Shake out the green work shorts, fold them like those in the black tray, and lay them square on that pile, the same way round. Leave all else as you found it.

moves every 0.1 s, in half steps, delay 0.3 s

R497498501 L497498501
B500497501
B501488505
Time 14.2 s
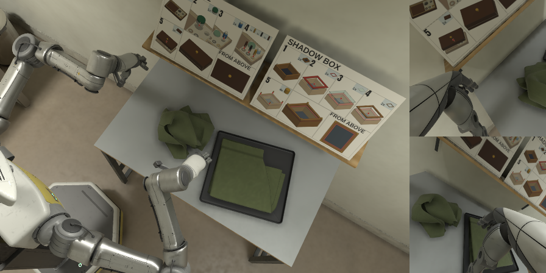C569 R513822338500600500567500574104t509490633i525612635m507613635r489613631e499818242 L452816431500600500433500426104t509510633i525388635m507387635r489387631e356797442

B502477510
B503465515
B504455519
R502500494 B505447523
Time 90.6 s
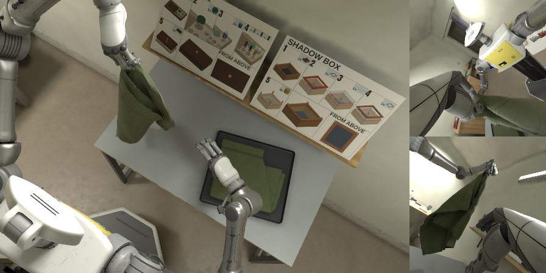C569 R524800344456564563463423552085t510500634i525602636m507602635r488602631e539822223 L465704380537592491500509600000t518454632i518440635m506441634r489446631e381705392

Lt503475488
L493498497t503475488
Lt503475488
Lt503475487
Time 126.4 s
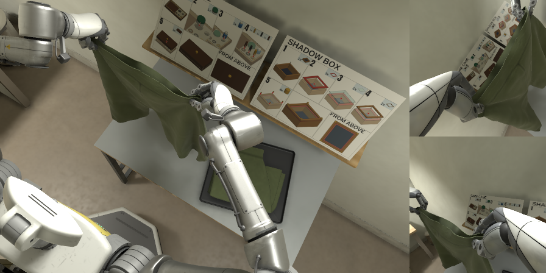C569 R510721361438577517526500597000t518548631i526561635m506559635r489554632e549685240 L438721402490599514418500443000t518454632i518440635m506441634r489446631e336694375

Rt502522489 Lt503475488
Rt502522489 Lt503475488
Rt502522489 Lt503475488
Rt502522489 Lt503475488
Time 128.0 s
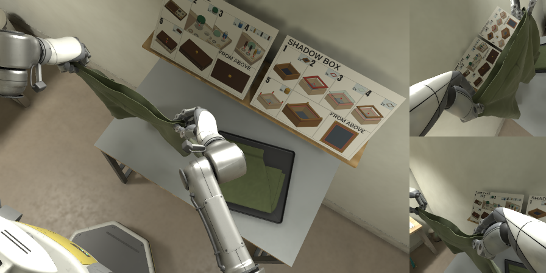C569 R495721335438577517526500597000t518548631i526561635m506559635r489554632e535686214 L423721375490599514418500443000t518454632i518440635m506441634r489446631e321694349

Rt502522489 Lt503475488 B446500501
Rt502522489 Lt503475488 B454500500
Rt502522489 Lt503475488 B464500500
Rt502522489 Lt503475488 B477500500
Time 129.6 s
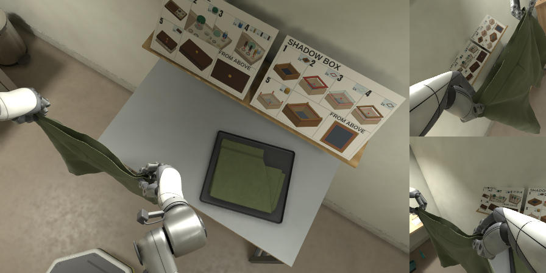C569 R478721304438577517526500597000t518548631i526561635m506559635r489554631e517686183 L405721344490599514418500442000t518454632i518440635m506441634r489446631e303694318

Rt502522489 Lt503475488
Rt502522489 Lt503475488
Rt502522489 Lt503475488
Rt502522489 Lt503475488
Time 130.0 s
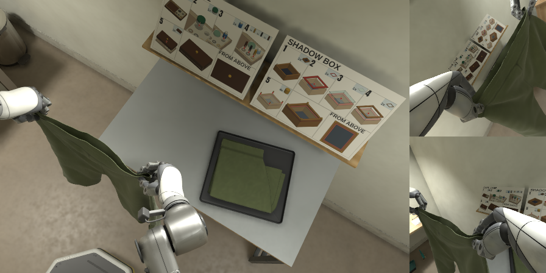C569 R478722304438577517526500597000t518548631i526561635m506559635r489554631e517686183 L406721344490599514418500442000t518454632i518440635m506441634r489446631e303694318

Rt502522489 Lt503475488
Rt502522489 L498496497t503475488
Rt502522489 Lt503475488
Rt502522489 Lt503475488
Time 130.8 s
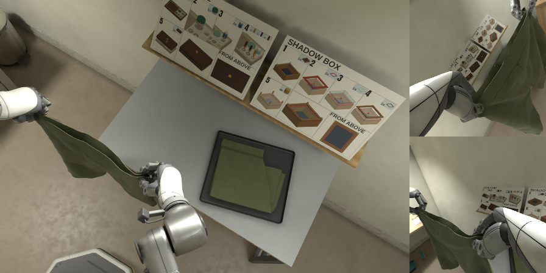C569 R478722304438577517526500597000t518548631i526561635m506559635r489554631e517686183 L406721345490599514418500442000t518454632i518440635m506441634r489446631e303694318

Rt502522489 Lt503475488
Rt502522489 Lt503475488
Rt502522489 Lt503475488
Rt502522489 Lt503475488
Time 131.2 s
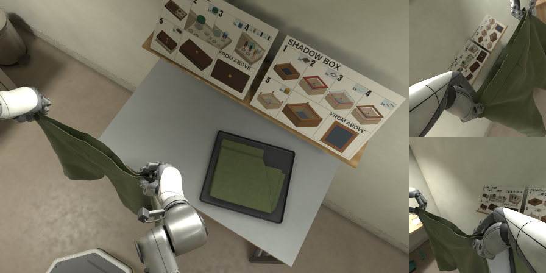C569 R478722304438577516526500597000t518548631i526561635m506559635r489554631e517686183 L406721345490599514418500442000t518454632i518440635m506441634r489446631e303694318

Rt502522489 Lt503475488
Rt502522489 Lt503475488
Rt502522489 Lt503475488
Rt502522489 Lt503475488
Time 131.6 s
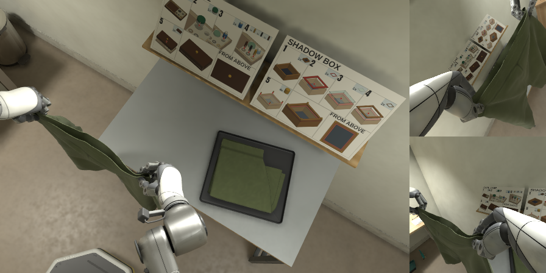C569 R478722304438577516526500597000t518548631i526561635m506559635r489554631e517686183 L406721345490599514418500442000t518454632i518440635m506441634r489446631e303694318

Rt502522489 Lt503475488
Rt502522489 Lt503475488
Rt502522489 Lt503475488
Rt502522489 Lt503475488
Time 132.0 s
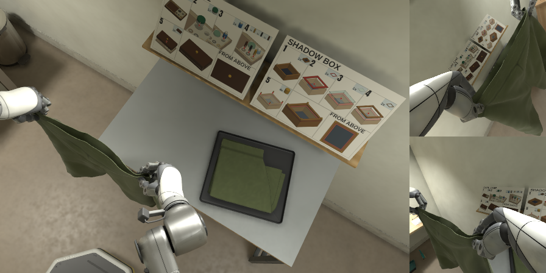C569 R478722304438577516526500597000t518548631i526561635m506559635r489554632e517686183 L406721345490599514418500442000t518454632i518440635m506441634r489446631e303694318

Rt502522489 Lt503475488
Rt502522489 Lt503475488
Rt502522489 Lt503475488
Rt502522489 Lt503475488
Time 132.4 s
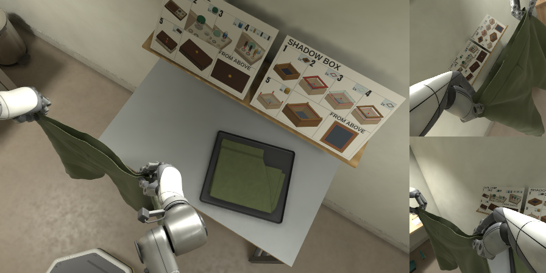C569 R478722304438577516526500597000t518548631i526561635m506559635r489554631e517686183 L406721345490599514418500442000t518454632i518440635m506441634r489446631e303694318

Rt502522489 Lt503475488
Rt502522489 Lt503475488
Rt502522489 Lt503475488
Rt502522489 Lt503475488
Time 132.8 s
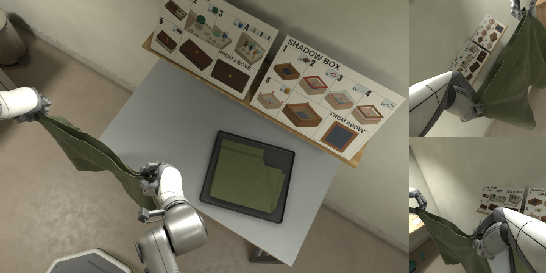C569 R478722304438577516526500597000t518548631i526561635m506559635r489554631e517686183 L406721345490599514418500442000t518454632i518440635m506441634r489446631e303694318

Rt502522489 Lt503475488
Rt502522489 Lt503475488
Rt502522489 Lt503475488
Rt502522489 Lt503475488
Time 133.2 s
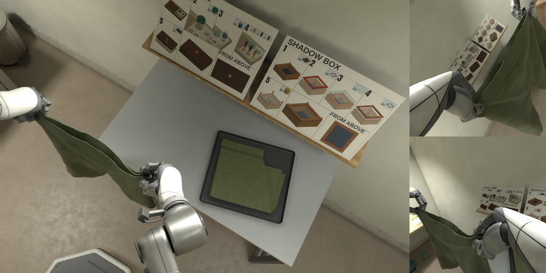C569 R478722304438577516526500597000t518548631i526561635m506559635r489554632e517686183 L406721345490599514418500442000t518454632i518440635m506441634r489446631e303694318

Rt502522489 Lt503475488
Rt502522489 Lt503475488
Rt502522489 Lt503475488
Rt502522489 Lt503475488
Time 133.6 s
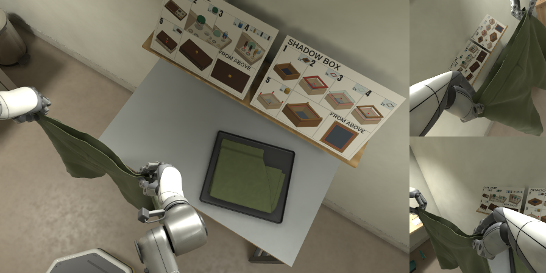C569 R478722304438577516526500597000t518548631i526561635m506559635r489554631e517686183 L406721345490599514418500442000t518454632i518440635m506441634r489446631e303694318

Rt502522489 Lt503475488
Rt502522489 Lt503475488
Rt502522489 Lt503475488
R498512497t502522489 L498512497t503475488
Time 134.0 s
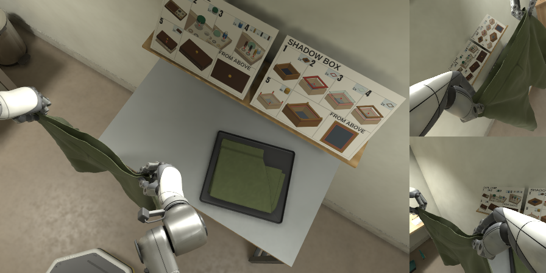C569 R478722304438577516526500597000t518548631i526561635m506559635r489554631e517686183 L406721345490599514418500442000t518454632i518440635m506441634r489446631e303694318

R498536497t502522489 L498536497497502500500t503475488
R499556498500498497500t502522489 L497556500496504498500t503475488
R500564500t502522489 L497564500495506496500t503475488
R497566500499496498500t502522489e504504517 L497566500495506496500t503475488
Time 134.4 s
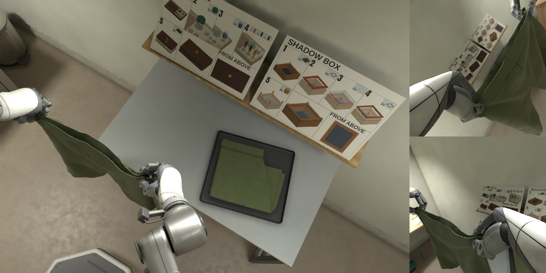C569 R478724304438577516526500597000t518548631i526561635m506559635r489554631e517686183 L406723344490599514418500443000t518454632i518440635m506441634r489446631e303694318

R498570497499496498500t502522489 L499570498495506496500t503475488
R498574497499498496500t502522489 L497574500495506496500t503475488
R498576497499498496500t502522489 L497578500495506496500t503475488e487528509
R498580497t502522489 L497580500495506496500t503475488
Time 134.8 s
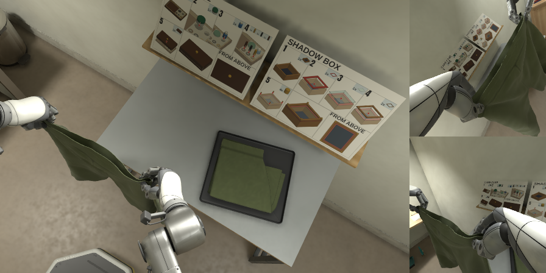C569 R478738304439578515523500597000t518548631i526561635m506559635r489554632e519688185 L406737345492599511416499446000t518454632i518440635m506441634r489446631e300700320

R499582498500498497500t502522489 L497582500495506496500t503475488
R499584498499496496500t502522489e487484551 L498584501495506496500t503475488
R497586500t502522489 L498586501495506496500t503475488
R497588500499498496500t502522489 L498588501495506496500t503475488
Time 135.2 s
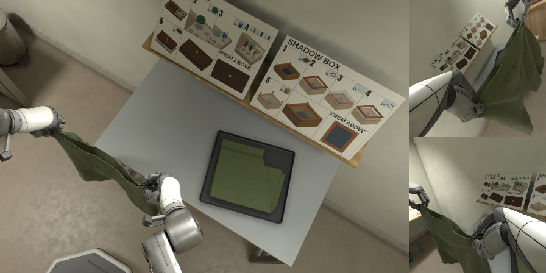C569 R478755304440579513522500598000t518548631i526561635m506559635r489554632e519688189 L406755345495600507413499450000t518454632i518440635m506441634r489446631e297706322

R497590500499496496500t502522489e465478590 L498590501495506496500t503475488
R497590500t502522489e488510584 L497592502494506495500t503475488
R500592500499498496500t502522489e501528578 L500592500495506496500t503475488
R502592499t502522489e500532580 L503592500t503475488
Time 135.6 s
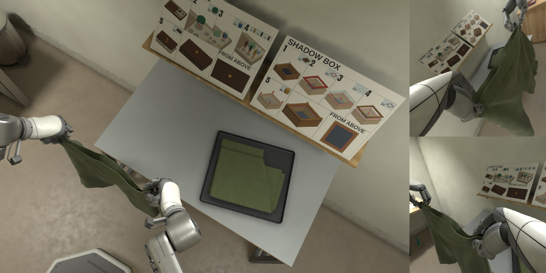C569 R478775305442581511519500598000t518548631i526561635m506559635r489554632e513681203 L406774346497600503411499454000t518454632i518440635m507441634r489446631e295714325

R502590499499502496500t502522489e499538579 L503592500503498500500t503475488
R502590499t502522489e499544579 L503592500504494502500t503475488
R500592500499504496500t502522489e500552576 L503592500505492504500t503475488
R502590503499504496500t502522489e505560570 L502588503507494503500t503475488
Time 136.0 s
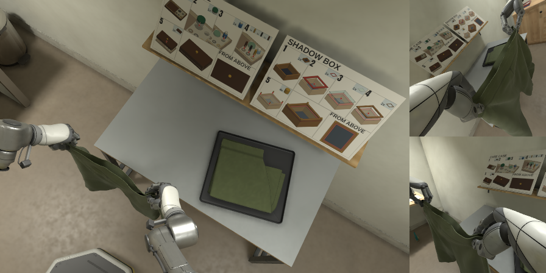C569 R478795305444582510518500598000t518548631i526561635m506559635r489554632e511685220 L406794346499600501410499457000t518454632i518440635m507441634r489446631e296724329

R503588505499504496500t502522489e504564565 L504588502507494503500t503475488
R505584504t502522489e500564563 L504586502507494503500t503475488
R505584504499504496500t502522489e498566560 L505586504507494503500t503475488
R503582505t502522489e506572547 L505582507507494503500t503475488
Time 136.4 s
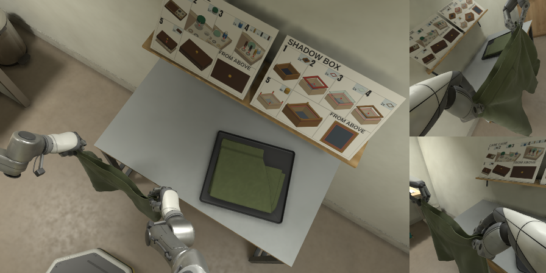C569 R478815306446583511520500598000t518548631i526561635m506559635r489554632e512695235 L407815348496600504412499452000t518454632i518440635m506441634r489446631e300737334

R503580505500504497500t502522489e512576535 L505580504506494501500t503475488
R506576505500504497500t502522489e509572530 L505576504506494501500t503475488
R506572505499504496500t502522489 L506572505507494503500t503475488
R505568507t502522489 L506570505505494504500t503475488e527556503
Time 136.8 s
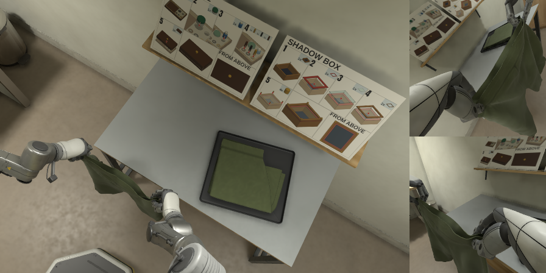C569 R479834308448585512522500598000t518548631i526561635m506559635r489554632e512709247 L408833349494599508414499448000t518454632i518440635m506441634r489446631e304751337

R505564507500502497500t502522489 L503566505504496502500t503475488e526548502
R503560505500502497500t502522489e508566511 L503560505504496502500t503475488e520550498
R505558504500502497500t502522489e509562506 L505556504506496501500t503475488e522550497
R506540501500502497500t502522489e505544507 L504540502t503475488e518534497
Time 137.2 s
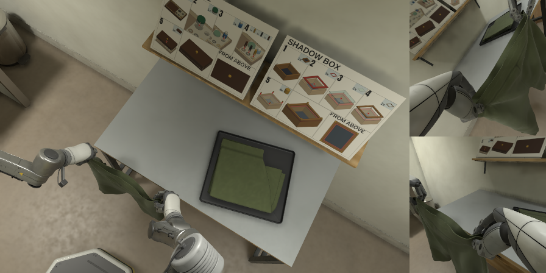C569 R480850310450586512524500597000t518548631i526561635m506559635r489554632e513724253 L409850351491599511417499445000t518454632i518440635m506441634r489446631e309764338

R502516499t502522489e499520506 L502516499503498500500t503475488
Rt502522489e498508504 Lt503475488
Rt502522489 Lt503475488
Rt502522489 Lt503475488
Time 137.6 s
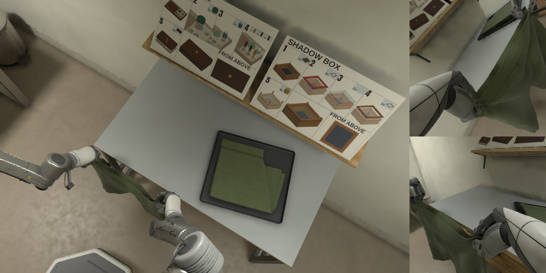C569 R481861311451586513525500597000t518548631i526561635m506559635r489554631e514736255 L410860353490599514418500443000t518454632i518440635m506441634r489446631e313773337

Rt502522489 Lt503475488
Rt502522489 Lt503475488
R499494496t502522489 L502498499t503475488
R498494494t502522489 Lt503475488
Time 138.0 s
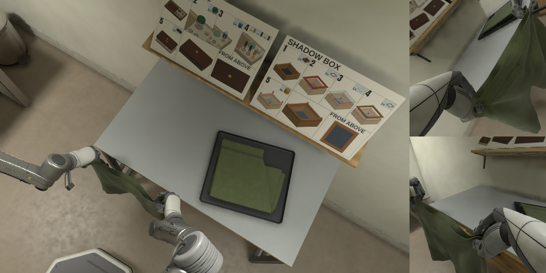C569 R481861311451586513525500597000t518548631i526561635m506559635r489554631e514736256 L410860352490598514418500442000t518454632i518440635m506441634r489446631e313774337

Rt502522489 L500496497t503475488
Rt502522489 Lt503475488
Rt502522489 Lt503475488
Rt502522489 Lt503475488
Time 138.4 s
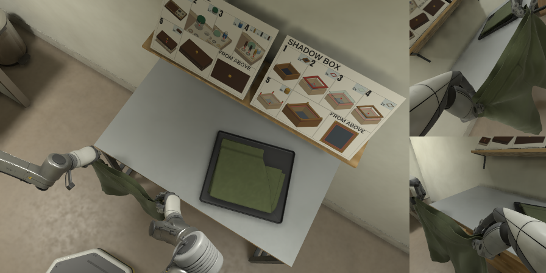C569 R481860311452586513525500597000t518548631i526561635m506559635r489554631e514736255 L410860353490598514418500442000t518454632i518440635m506441634r489446631e313774337

Rt502522489 Lt503475488
Rt502522489 Lt503475488
Rt502522489 Lt503475488
Rt502522489 Lt503475488
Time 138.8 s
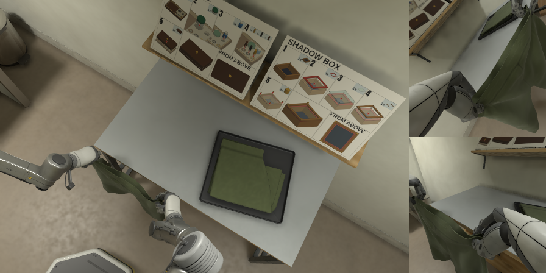C569 R481860311451586513525500597000t518548631i526561635m506559635r489554631e514736255 L410860353490598514418500442000t518454632i518440635m506441634r489446631e313774337

Rt502522489 Lt503475488
Rt502522489 Lt503475488
Rt502522489 Lt503475488
Rt502522489 Lt503475488
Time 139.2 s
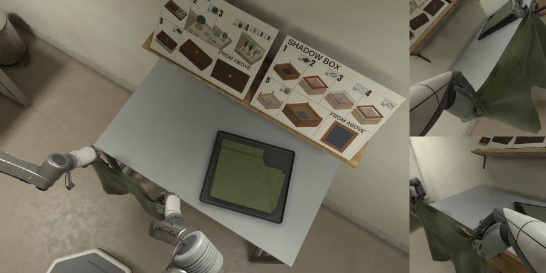C569 R481860311451586513525500597000t518548631i526561635m506559635r489554631e514736255 L410860353490598514418500442000t518454632i518440635m506441634r489446631e313774337

Rt502522489 Lt503475488
Rt502522489 Lt503475488
Rt502522489 Lt503475488
Rt502522489 Lt503475488
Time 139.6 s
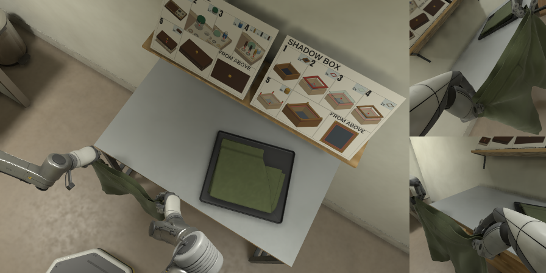C569 R481860311451586513525500597000t518548631i526561635m506559635r489554631e514736255 L410860353490598514418500442000t518454632i518440635m506441634r489446631e313774337

Rt502522489 Lt503475488
Rt502522489 Lt503475488
Rt502522489 Lt503475488
Rt502522489 Lt503475488
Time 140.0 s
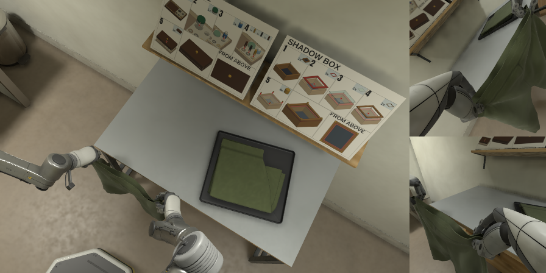C569 R481860311451586513525500597000t518548631i526561635m506559635r489554631e514736255 L410860353490598514418500442000t518454632i518440635m506441634r489446631e313774337

Rt502522489 Lt503475488
Rt502522489 Lt503475488
Rt502522489 Lt503475488
Rt502522489 Lt503475488
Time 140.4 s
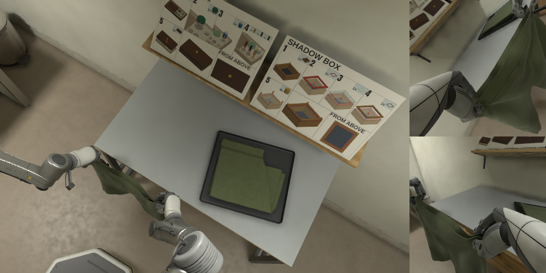C569 R481860311451586513525500597000t518548631i526561635m506559635r489554631e514736255 L410860353490598514418500442000t518454632i518440635m506441634r489446631e313774337

R503498505t502522489 L503498505t503475488
R511500516502500499500t502522489 L510500518499500498500t503475488
R518502529t502522489 L518502529500498497500t503475488
R521502534502500496500t502522489 L520504535500496497500t503475488
R522502538t502522489 L521504537500496497500t503475488
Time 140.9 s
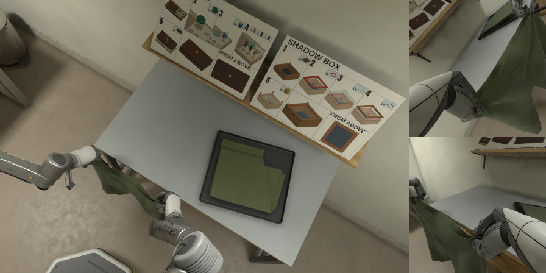C569 R482860312452586513525500597000t518548631i526561635m506559635r489554631e514736255 L411860354490599514418500442000t518454632i518440635m506441634r489446631e313774337

R522502538502502496500t502522489 L522502538502498496500t503475488
R526502540t502522489 L524502542501498494500t503475488e529504507
R527502542503500498500t502522489 L525502543501496494500t503475488
R528502544505500497500t502522489 L527502545t503475488
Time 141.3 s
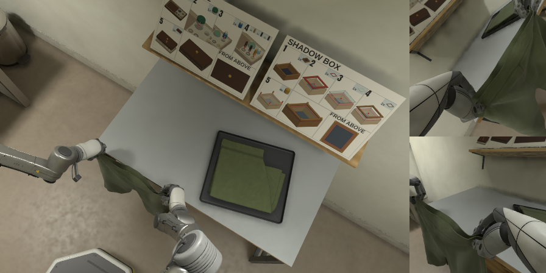C569 R486861320453587514525498597000t518548631i526561635m506559635r489554631e514738256 L415862362492599514420501441000t518454632i518440635m506441634r489446631e317775338

R529500545t502522489 L527502545502498496500t503475488
R528500547505500497500t502522489 L528500547501498494500t503475488
R528498547505500494500t502522489 L526500548503496493500t503475488
R526498548505502494500t502522489 L526500548503498493500t503475488
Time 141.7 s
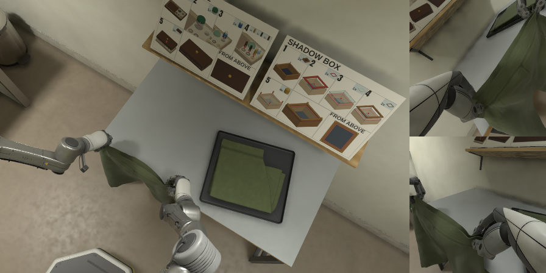C569 R492863330455588516525496597000t518548631i526561635m506559635r489554631e514742257 L421863372494599514421504439000t518454632i518440635m506441634r489446631e322776339

R526498548507502495500t502522489 L526502548503498493500t503475488e534512500
R528500547507500495500t502522489 L528500547504498492500t503475488e537510501
R528500544507500495500t502522489 L527498545504498492500t503475488
R525498543507502495500t502522489 L527498545503498493500t503475488
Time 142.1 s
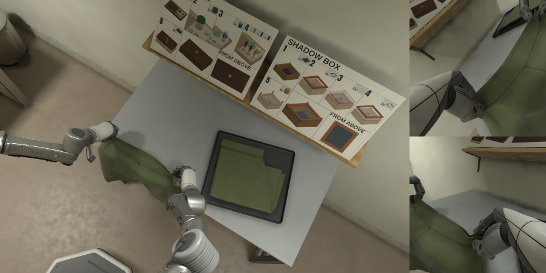C569 R498863341458589518525492596000t518548631i526561635m506559635r489554631e513748258 L427864382498599514422508438000t518454632i518440635m506441634r489446631e328778339

R524498542507502495500t502522489 L525498543503498493500t503475488
R523498540507500495500t502522489 L521498541503500493500t503475488
R521498537505500497500t502522489 L520500539504500495500t503475488
R521498534505502497500t502522489 L520498535504498495500t503475488
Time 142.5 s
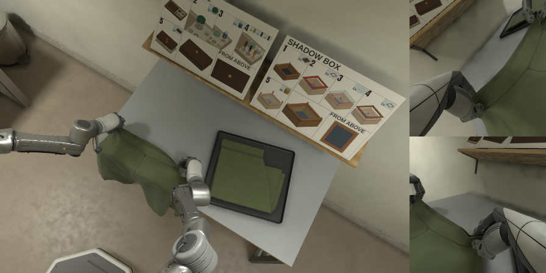C569 R504863351460589522525488596000t518548631i526561635m506559635r489554631e513755258 L433864392503599515423512437000t518454632i518440635m506441634r489446631e335780340

R515498531506502498500t502522489 L519498531502498496500t503475488
R512498521506502498500t502522489e505586465 L513496522502498496500t503475488
R511496505503502498500t502522489 Lt503475488
Rt502522489 Lt503475488
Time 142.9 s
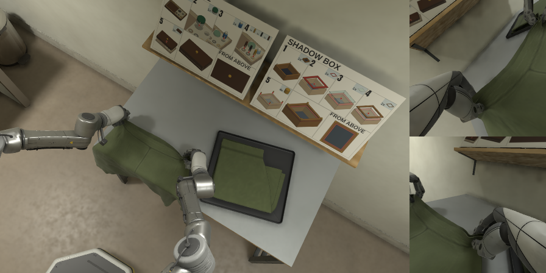C569 R509864360462589524525485596000t518548631i526561635m506559635r489554631e513766255 L438865401506598517424516437000t518454632i518440635m506441634r489446631e342783339

Rt502522489 L498498497t503475488
Rt502522489 Lt503475488
Rt502522489 Lt503475488
Rt502522489 Lt503475488
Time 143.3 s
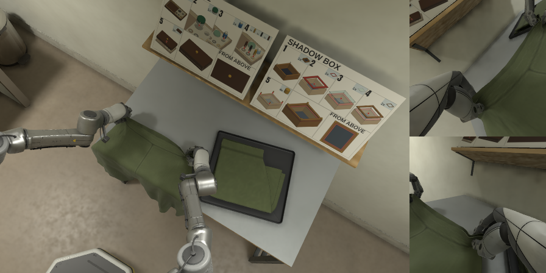C569 R511864362463589526525483595000t518548631i526561635m506559635r489554631e514776251 L439864403507598518425517436000t518454632i518440635m506441634r489446631e345783339

Rt502522489 Lt503475488
Rt502522489 Lt503475488
Rt502522489 Lt503475488
Rt502522489 L499498498t503475488
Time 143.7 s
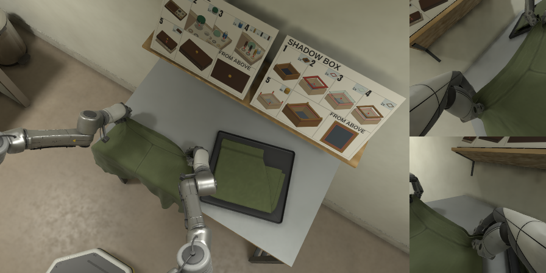C569 R511864362463589526525483595000t518548631i526561635m506559635r489554631e514776251 L439865403508598518425517436000t518454632i518440635m506441634r489446631e345784338

Rt502522489 Lt503475488
Rt502522489 Lt503475488
Rt502522489 Lt503475488
Rt502522489 Lt503475488
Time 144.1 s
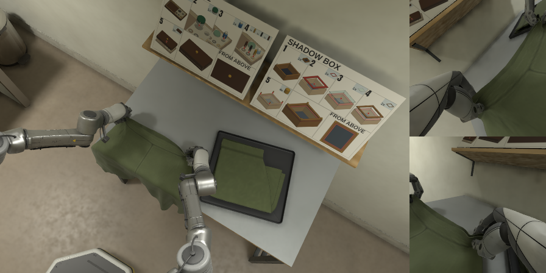C569 R511864362463589526525483595000t518548631i526561635m506559635r489554631e514776251 L439865403508598518425517436000t518454632i518440635m506441634r489446631e345784338

Rt502522489 Lt503475488
Rt502522489 Lt503475488
Rt502522489 Lt503475488
Rt502522489 Lt503475488
